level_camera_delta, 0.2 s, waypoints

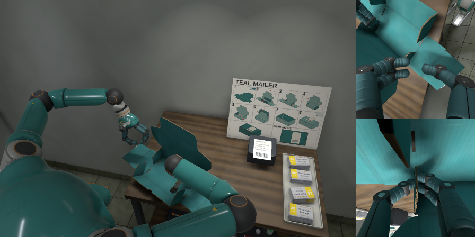R 10 957 692, 27 90 33, -77 -1 64, 0, tips 0 -8 144, 12 7 147, -12 5 146. L -216 863 842, 35 89 -30, -91 39 10, 20, tips 0 19 130, 12 -18 131, -12 -18 131. Base. Camera 1791, -4 65 76, 100 6 0

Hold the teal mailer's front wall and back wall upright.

R502507500498500500500t500513494i500483491m500489495 L495504504487487498501t500500499i500501500m500500500 B500500500
